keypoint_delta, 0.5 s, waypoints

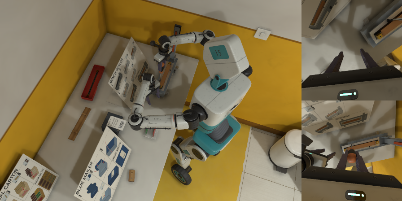R 136 1556 1154, 0 100 0, 66 -1 75, 29. L 88 1711 990, 18 98 -3, 76 -12 64, 70. Base. Camera 1788, 3 87 50, 100 -4 0

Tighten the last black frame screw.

R499505500513501533489501468 L500500500 B500500500
